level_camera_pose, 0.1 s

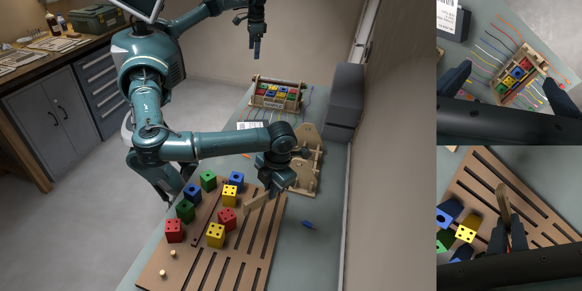R 129 596 487, -2 100 3, 53 4 -85, 8. L 142 435 1148, 0 100 0, -8 0 100, 110. Base. Camera 1599, -2 65 76, 100 3 0
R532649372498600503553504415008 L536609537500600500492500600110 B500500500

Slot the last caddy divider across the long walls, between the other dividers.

R541644382498600504539505408000 L535609537
